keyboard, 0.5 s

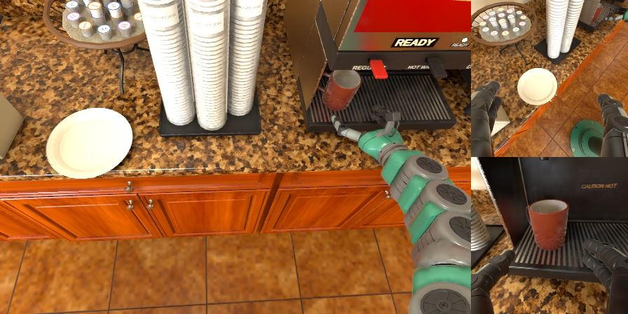R 328 604 465, -17 36 92, 98 0 18, 93, tips 0 -56 146, 12 54 147, -12 54 147. L -434 356 282, 49 72 49, 70 1 -72, 126, tips 0 75 145, 12 -74 147, -12 -74 147. Camera 731, 4 87 49, 100 -4 0

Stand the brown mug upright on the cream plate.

R> a12 f10 w67 x20 thumb 0 14 0 index 0 -10 0 middle 0 -11 0
